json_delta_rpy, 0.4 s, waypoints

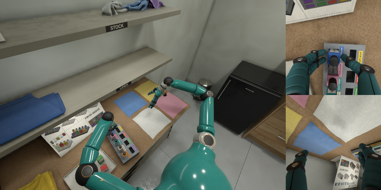R 600 -253 159, 33 41 -85, -79 62 0, 126, tips 0 -75 146, 12 74 147, -12 74 147. L 621 145 71, 20 -2 -98, -9 -100 0, 37, tips 0 28 146, 12 -27 147, -12 -26 147. Base. Camera 114 325 949, 50 -51 -70, -68 -74 5

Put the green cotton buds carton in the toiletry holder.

{"right": {"position": {"x": 0.1, "y": -0.2, "z": -0.1}}, "left": {"position": {"x": 0.0, "y": 0.0, "z": 18.7}, "thumb": {"thumb_x": 0.0, "thumb_y": 0.6, "thumb_z": -0.1}, "index": {"index_x": 0.0, "index_y": -0.1, "index_z": -0.1}, "middle": {"middle_x": 0.0, "middle_y": 0.2, "middle_z": -0.1}}}
